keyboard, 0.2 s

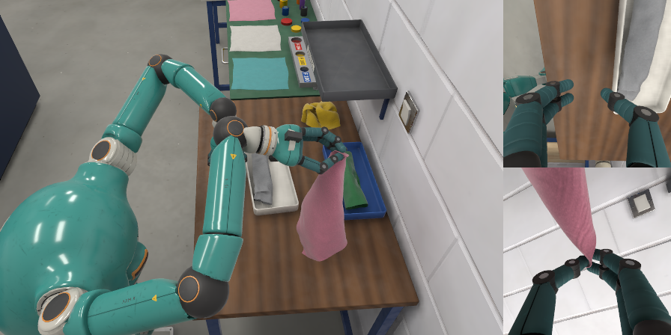R 178 605 594, 95 30 6, 4 -32 95, 0, tips 0 -6 143, 12 7 145, -12 6 145. L -84 928 849, 0 100 0, 100 0 4, 40, tips 0 29 145, 12 -28 147, -12 -28 147. Base. Camera 1045, -1 74 68, 100 1 0

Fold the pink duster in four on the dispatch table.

R> a6 r1 s3 L> d10 r7 s6 k5 q2 l1
